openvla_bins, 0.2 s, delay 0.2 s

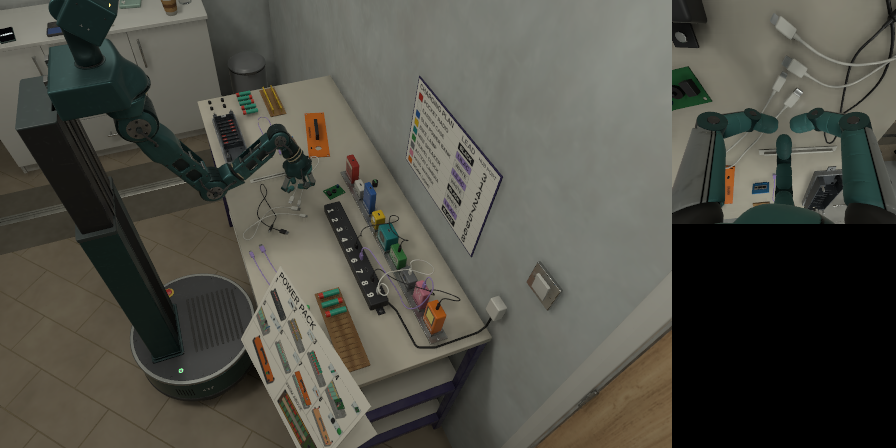R -145 -132 1719, -14 56 81, -98 -20 -3, 16, tips 0 -16 136, 14 8 137, -14 8 137. Base. Camera 1298, 1 -64 -77

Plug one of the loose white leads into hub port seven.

126 128 131 116 117 108 29 128 128 128 128 128 128 128 128 128 128 128 128
